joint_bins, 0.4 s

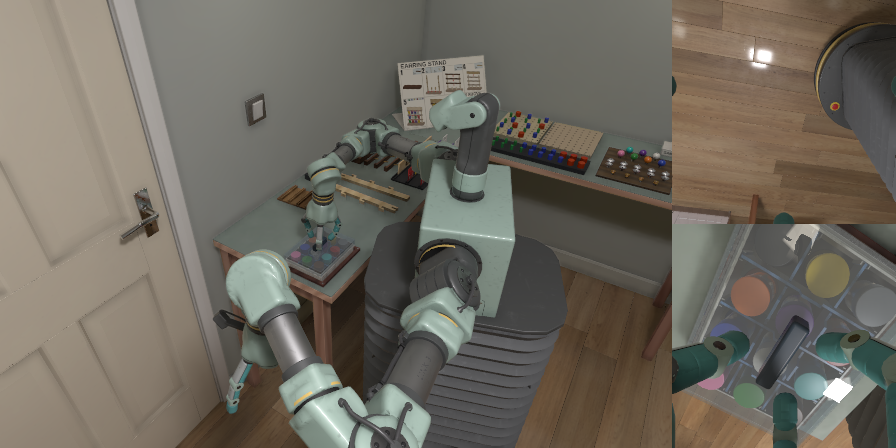R joints 80 48 -84 128 -141 116 61, 410 -212 82, 9 -5 -99, -93 34 -11, 49, tips 0 -34 147, 28 16 147, -27 17 146. L joints 133 82 -105 126 -121 139 -76, 307 403 266, 0 0 -100, 35 -94 0, 142, tips 0 82 147, 71 -41 147, -71 -41 147. Torso joints 331. Base. Camera 70 852 966, 21 -77 -60, -97 -25 -2

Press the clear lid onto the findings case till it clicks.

154 160 138 121 164 141 84 125 128 127 128 129 129 128 127 129 128 128 128 128 128 128 128 128 255 128 128 128 128 128 128 128 128 128 128 128 128 128
